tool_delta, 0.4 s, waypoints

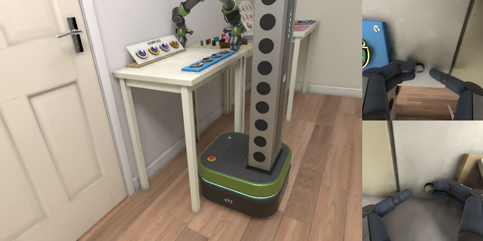R -19 283 1753, -8 100 4, -40 0 -92, 40, tips 0 -29 129, 12 28 130, -12 28 130. L 318 283 1515, 0 100 0, 58 0 82, 24, tips 0 21 129, 12 -20 131, -12 -20 131. Base. Camera 1087, -4 44 90, 100 9 0

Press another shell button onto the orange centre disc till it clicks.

R500500500500500500485t500507500i500492500m500491500 L500500500500500500484t500491500i500509499m500509499 B500500500
